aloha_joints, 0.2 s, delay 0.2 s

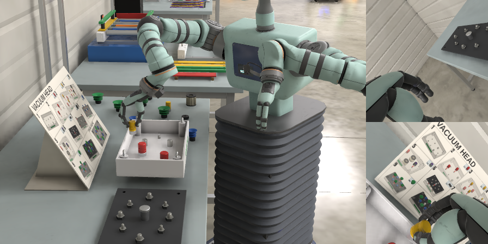R joints 110 33 -97 74 -140 111 -100, 611 -98 153, -1 -1 -100, 61 -79 0, 15, tips 13 27 104, 20 54 105, 5 55 105. L joints 68 80 -38 128 109 -128 131, 472 290 218, 0 0 -100, -88 -48 0, 35, tips 13 -15 104, 20 -63 105, 5 -63 105. Torso joints 214. Base. Camera 1602 1037 750, -68 -63 -37, -68 73 0
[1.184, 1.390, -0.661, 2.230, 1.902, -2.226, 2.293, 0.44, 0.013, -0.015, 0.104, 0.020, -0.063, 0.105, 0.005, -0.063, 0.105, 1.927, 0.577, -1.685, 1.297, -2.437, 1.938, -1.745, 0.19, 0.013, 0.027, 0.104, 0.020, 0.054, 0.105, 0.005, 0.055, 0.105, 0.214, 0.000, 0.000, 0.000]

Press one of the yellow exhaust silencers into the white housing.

[1.187, 1.388, -0.663, 2.231, 1.904, -2.229, 2.297, 0.44, 0.013, -0.016, 0.104, 0.020, -0.063, 0.105, 0.005, -0.064, 0.105, 1.922, 0.330, -1.671, 0.942, -2.399, 1.851, -1.875, 0.01, 0.015, 0.045, 0.098, 0.019, 0.045, 0.102, 0.005, 0.045, 0.102, 0.214, 0.000, 0.000, 0.000]
